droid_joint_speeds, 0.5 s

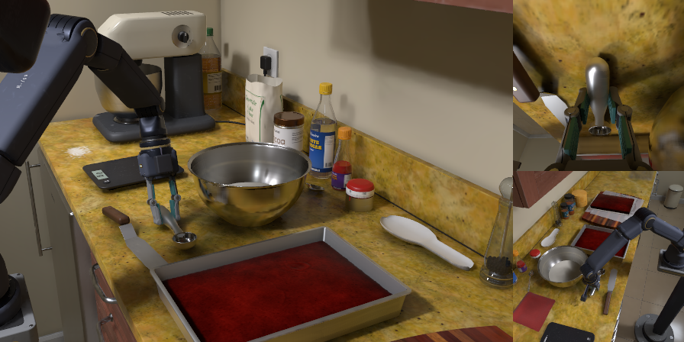R joints -39 48 5 82 -19 64 144, 482 269 27, 0 -32 -95, 100 0 0, 26. Camera 151 -779 563, 43 82 -37, 89 -46 1

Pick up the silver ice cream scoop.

[0.20, -0.38, 0.17, -0.09, 0.14, 0.23, -0.27, 1.00]
